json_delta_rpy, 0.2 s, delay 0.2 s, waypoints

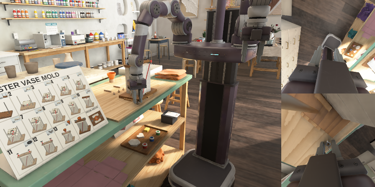R 461 -219 895, -1 0 -100, -88 47 1, 25. L 340 290 1155, -1 -1 -100, 35 -94 0, 42. Base. Camera 1225 486 1307, -70 -63 -34, -66 75 -3

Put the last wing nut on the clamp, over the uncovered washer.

{"right": {"position": {"x": 0.0, "y": 0.0, "z": -10.0}, "rotation": {"roll": 0.0, "pitch": -0.2, "yaw": 0.5}}, "left": {"position": {"x": 1.0, "y": 0.1, "z": -0.3}, "rotation": {"roll": 0.1, "pitch": -0.1, "yaw": -0.5}}, "base": {"forward": -0.3, "left": -0.2, "turn_left": 0.0}}
